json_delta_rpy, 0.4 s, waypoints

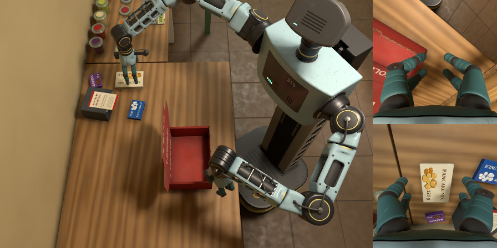R 470 -516 936, -2 2 -100, 50 87 1, 103, tips 19 -59 131, 19 59 131, -19 60 132, -19 -59 131. L 453 124 982, 1 2 -100, -2 100 2, 32, tips 18 24 131, 19 -24 131, -19 -24 131, -19 25 131. Base. Camera 728 404 2184, -23 -40 -89, -85 53 -3

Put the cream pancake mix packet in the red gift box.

{"right": {"position": {"x": 35.5, "y": -16.6, "z": -16.0}, "rotation": {"roll": -6.4, "pitch": -10.2, "yaw": -0.3}, "thumb": {"thumb_x": 0.0, "thumb_y": 0.7, "thumb_z": 0.0}, "index": {"index_x": 0.0, "index_y": -0.8, "index_z": 0.1}, "middle": {"middle_x": 0.0, "middle_y": 0.0, "middle_z": 0.1}, "ring": {"ring_x": 0.0, "ring_y": 0.8, "ring_z": 0.1}}, "left": {"position": {"x": -0.2, "y": -0.4, "z": 0.2}, "rotation": {"roll": -0.1, "pitch": 0.0, "yaw": 0.0}, "thumb": {"thumb_x": 0.1, "thumb_y": -0.7, "thumb_z": -0.4}, "index": {"index_x": 0.0, "index_y": -0.4, "index_z": 0.1}, "middle": {"middle_x": 0.0, "middle_y": 0.0, "middle_z": 0.1}, "ring": {"ring_x": 0.0, "ring_y": -0.3, "ring_z": 0.1}}, "base": {"forward": 0.1, "left": 0.0, "turn_left": 0.0}}
